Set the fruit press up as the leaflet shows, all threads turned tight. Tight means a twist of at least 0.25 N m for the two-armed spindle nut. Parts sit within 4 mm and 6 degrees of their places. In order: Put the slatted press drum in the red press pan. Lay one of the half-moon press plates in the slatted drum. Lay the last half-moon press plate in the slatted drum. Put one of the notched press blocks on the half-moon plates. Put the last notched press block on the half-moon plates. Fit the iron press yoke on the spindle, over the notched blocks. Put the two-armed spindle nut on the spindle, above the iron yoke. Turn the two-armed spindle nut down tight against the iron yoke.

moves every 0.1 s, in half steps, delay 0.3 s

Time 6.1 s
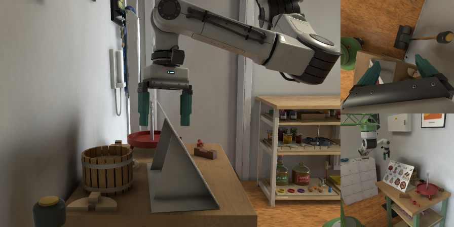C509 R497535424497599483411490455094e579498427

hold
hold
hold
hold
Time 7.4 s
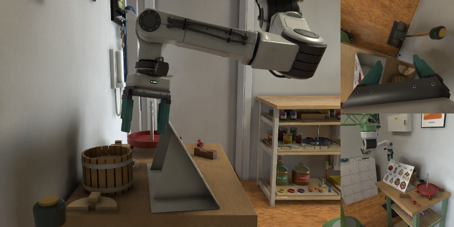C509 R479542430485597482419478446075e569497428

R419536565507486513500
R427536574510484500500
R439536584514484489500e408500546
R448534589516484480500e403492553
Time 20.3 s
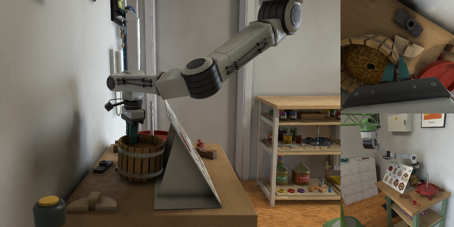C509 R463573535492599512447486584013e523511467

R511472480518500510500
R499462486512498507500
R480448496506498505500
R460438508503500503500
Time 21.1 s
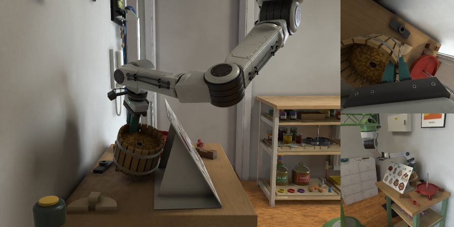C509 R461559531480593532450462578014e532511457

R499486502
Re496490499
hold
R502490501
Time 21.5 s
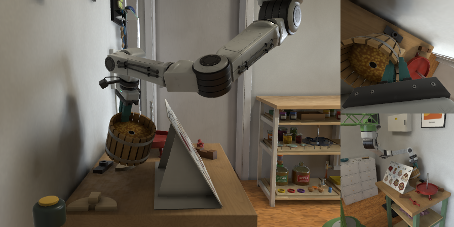C509 R456552533479592532451462578014e528508458

R501476511494500498500
R501458527
R502434545495500496500
R499418561e449452531
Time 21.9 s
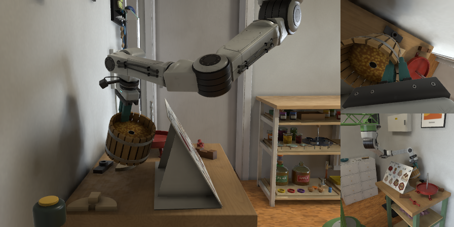C509 R456551534479593532451462578014e527507459

R498408568497500497500e443444539
R499408571494500498500e443440544
R499408571e446438551
R500406572e450438555
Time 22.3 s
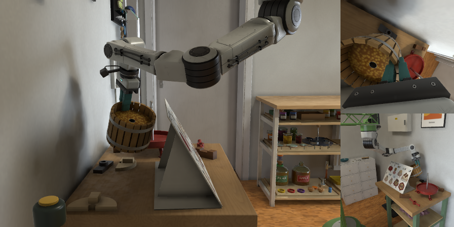C509 R456540543481593530450464579014e520501463

R503410575497500497500e455436556
R510416580495500496500e456436567
R517426586e462444572
R529438591494500498500e469452573
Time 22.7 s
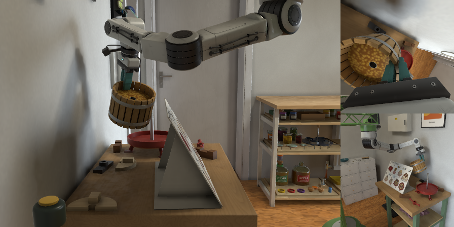C509 R455520560481594529449466579014e506486477

R539454594e474458577
R547468595494500495500e480468579
R552484591e485478575
R556496584e490486569
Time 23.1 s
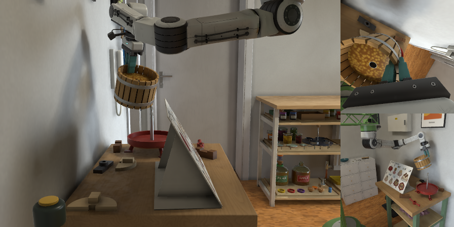C509 R459508577482595527448467579014e501479489

R548502562494500498500e495494550
R534500541e497494542
R517498517e499494517
Re499494507
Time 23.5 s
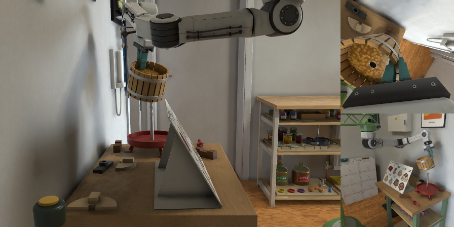C509 R471506599483595526448469579014e497475508

R501490496
hold
R501492498
R501508498495500496500
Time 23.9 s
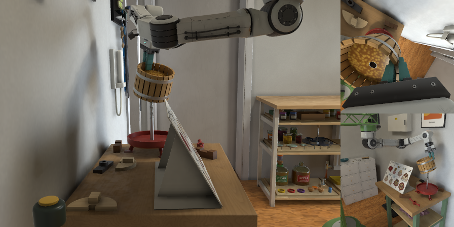C509 R474507603484595525448470580014e497475510

R501524498
R503530500494500498500e503514497
R501524498e503512497
R500516503491500495500e501502508
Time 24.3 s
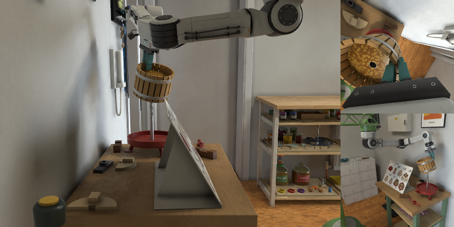C509 R473508603484595525448470580014e497476510

R496512505488500493500e500496516
R497504507488500493500e499488527
R495502509486500491500e500484526
R495500509486500489500e500484531
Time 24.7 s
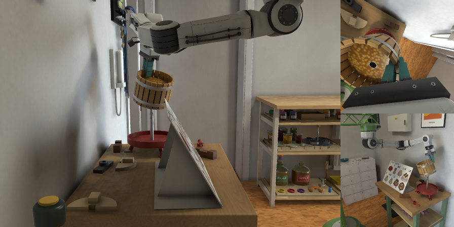C509 R473516604485596523447473581014e498479512

R495500509485500490500e502486533
R495498509486500491500e502488535
R494498511486500491500e503486534
R494502511485500490500e505486538
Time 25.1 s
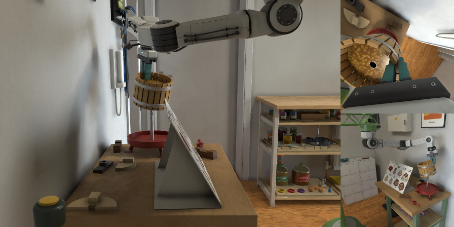C509 R472519606490598516446481582014e498478519

R494506511485500490500e507486539
R494508511485500490500e508488540
R495506509485500490500e509488543
R494506511483500489500e512488546
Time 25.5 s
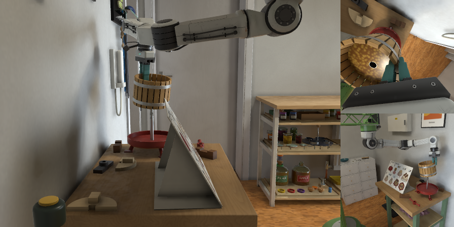C509 R470520608495599509446490583014e498476525

R492508509483500489500e513488547
R494518508486500491500e514496540
R496530505487500494500e515504533
R500554503e514520521
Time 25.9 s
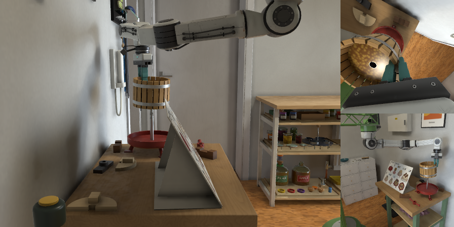C509 R469524610502600500445501584014e499475534

R502574501e515534510
R500580500e515536507
R500584500e517538511
R500580500e517538511
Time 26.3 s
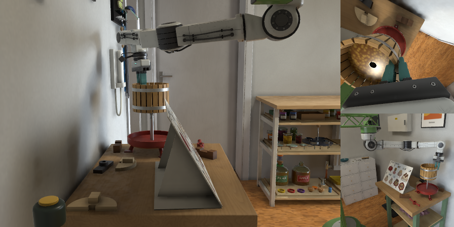C509 R468535611505600494446508584014e502480541

R500570500e519528515
R503556500e517522514
R503536500e514514509
R503520497e511506506
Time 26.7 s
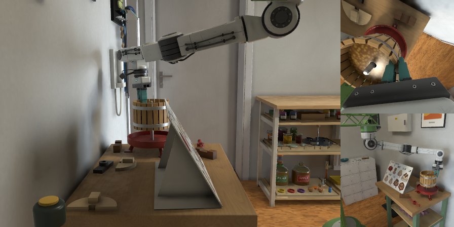C509 R468552611505600494445508583014e504487542

R504514495495500496500e509504505
R503502497e506496505
R503496497e504492508
Re502494501
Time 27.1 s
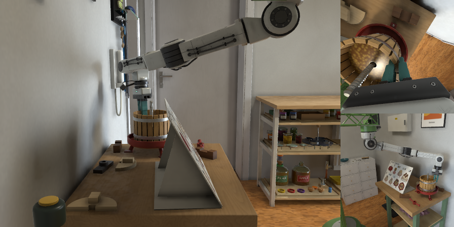C509 R468564611505600494446508584014e506493544

hold
R503500497500500500528
hold
hold
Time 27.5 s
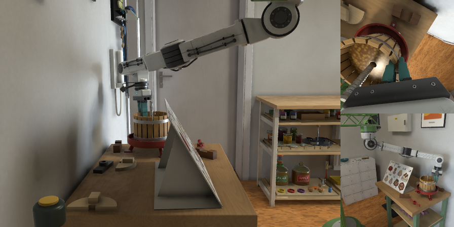C509 R468565611506600494446508584014e506492544

hold
hold
hold
hold
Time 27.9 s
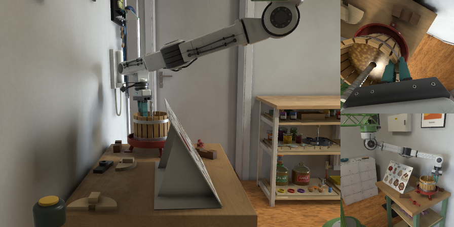C509 R468564611505600494446508584019e505493543

R500500500
hold
hold
R500482500
R500462500
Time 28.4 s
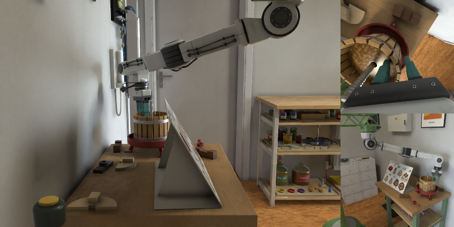C509 R468565611506600494446508584042e506493544

R500436500
R500418497500504503511
R493406489504512508500
R488406477507518513500e475456439
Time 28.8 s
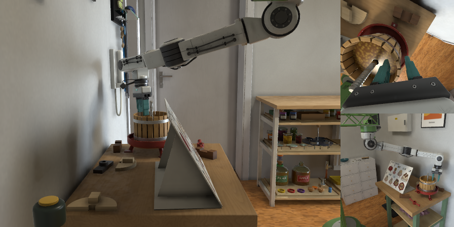C509 R468559611505600494446508584042e505491543

R478430461512520520500
R472462449515520525500
R465496433514520527500
R461518422511522527500
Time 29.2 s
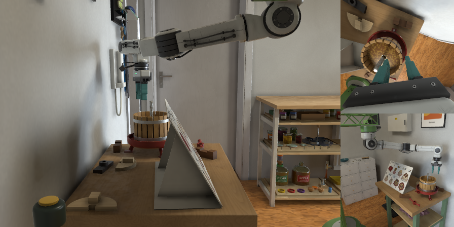C509 R466540607497600498454501589048e501483535

R460534413508522525500
R462544410505520519500e515526396
R468554409500518513500e519524410
R475560410493518505500e521524427
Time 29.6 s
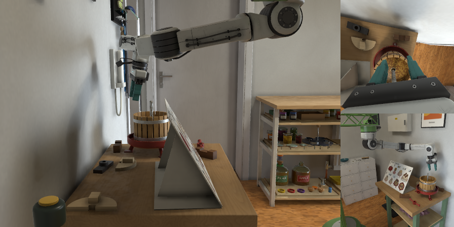C509 R458540592477597509470484594053e498484512

R487568412488518498500e520524444
R495574414485518493500
R504580419482516490500
R514586426483516489500
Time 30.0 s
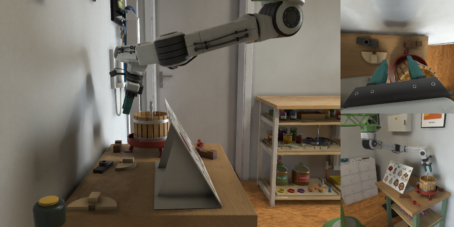C509 R452554571472595511486485598053e503491490

R519588436488516493500
R523584444490516497500
R520564460493512499500
R513544474497508500500
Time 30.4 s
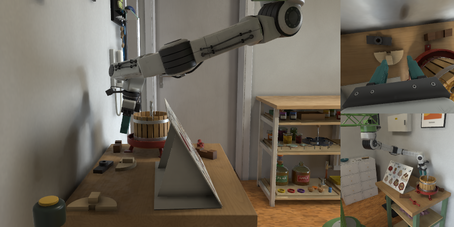C509 R454573554479598503498497600053e507498483

R506522487
hold
hold
Re494488501
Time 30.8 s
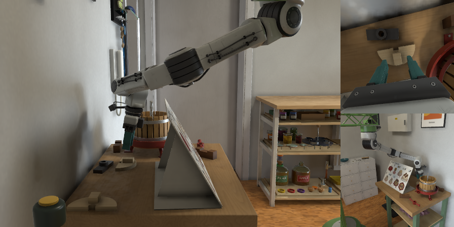C509 R457583548480598501505500600053e511503480

Re486474504
Re481458505
Re478450508
Re478450511
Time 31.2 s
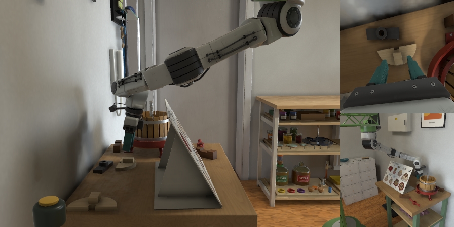C509 R457583548480598501505500600053e510500480

Re484462510
hold
hold
hold
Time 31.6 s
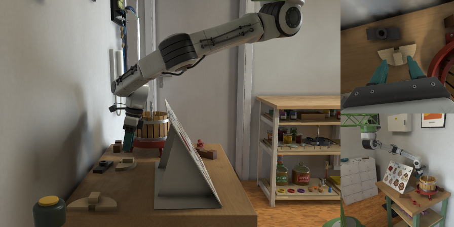C509 R457583548479598501505500600053e506492481

R500514500
R500530500
R502544501
R502548501499498502500
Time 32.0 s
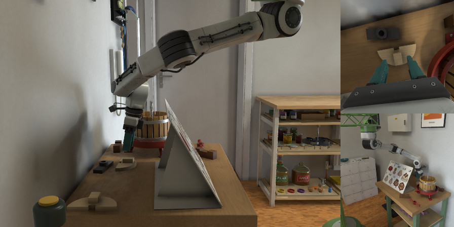C509 R457584548480598501505500600053e505491482

R502542501
R500528500
R498514499
R500504500
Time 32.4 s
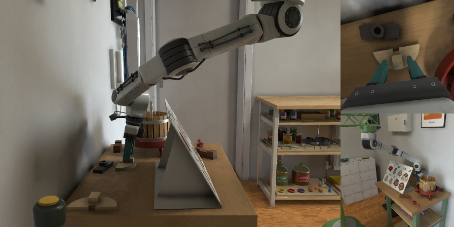C509 R457593548479598500504500600053e506496484

hold
R500498500500500500460
R500498500500500500460
R500498500500500500460
hold
R500500500500500500460
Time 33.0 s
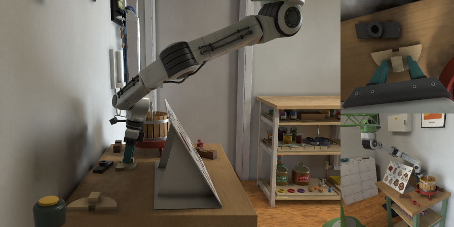C509 R457596548479598500504500600053e507498486

R500500500500500500465
hold
hold
hold
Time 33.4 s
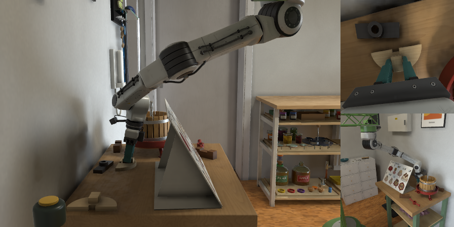C509 R457596548479598500504500600028e507498486

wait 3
R500486500
R500472500e496476489
R500456500e494466485
R501450498
R502454501
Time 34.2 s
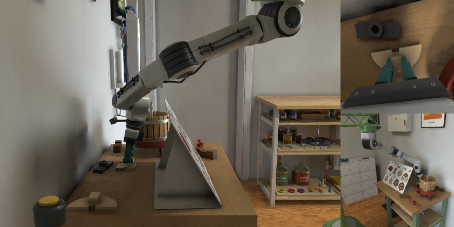C509 R457594548479598500504500600027e506496485

R500466503
R500482500
hold
hold
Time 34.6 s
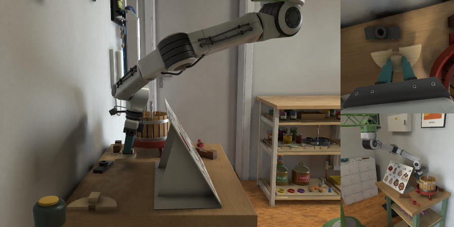C509 R457585548479598501504500600027e505491483

hold
hold
R500484500500494500500
R501468498500484500500
R501450498500474500500
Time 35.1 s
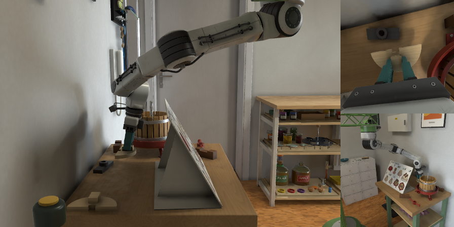C509 R457583548479598500504500600027e505490482

R501436498500468500500e493462497
R500426497500464500500e491456498
R500426497500462500500e492458501
R501426498500460500500e492458504
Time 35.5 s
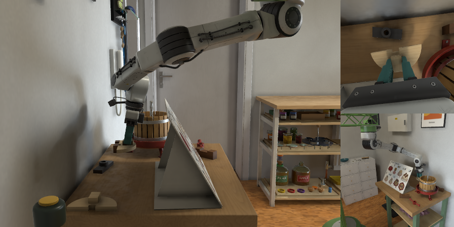C509 R457576548479598498490500599027e505487481

R501426498500460500500
R502430501500462500500
R503436503500462500500
R503442505500462500500
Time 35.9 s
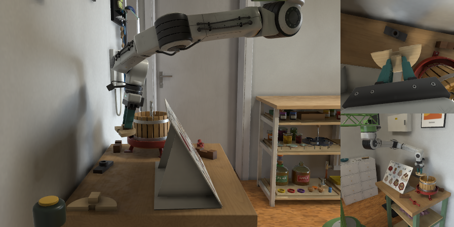C509 R457558547481598491458500591027e503476481

R502446507500462500500
R504454508498462499500
R506460512498462499500
R506468515500460500500e492480522
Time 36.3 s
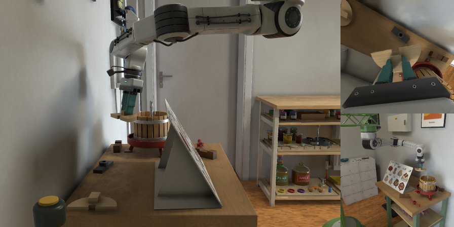C509 R458545548484598487435499576027e502470483

R506474518500460500500e491482524
R508482519500462500500
R506486521500462500500
R508488522500462500500
